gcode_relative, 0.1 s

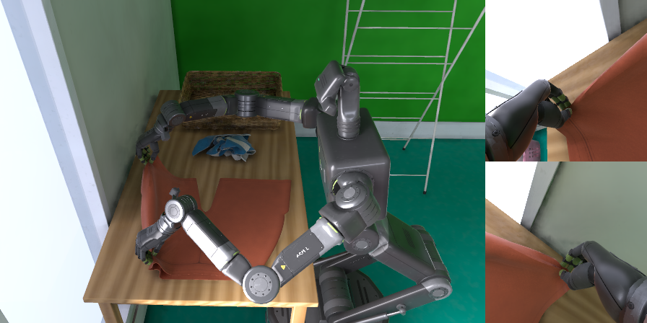R 712 -186 128, 1 0 -100, 100 4 0, 2, tips 18 43 122, 23 61 125, 3 59 125, -12 54 122, -28 56 109. L 642 194 61, 0 0 -100, -99 -15 0, 0, tips 15 -44 122, 19 -59 125, 4 -59 124, -12 -55 122, -28 -57 109. Base. Camera 358 1018 1080, 1 -78 -62, -100 -1 0

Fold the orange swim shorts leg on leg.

T1 G91 G1 X-6.8 Y-0.1 Z8.8 A0.0 B0.0 C0.0 S0.0
T2 G91 G1 X-2.5 Y0.0 Z4.4 A0.0 B0.0 C-0.4 S0.0
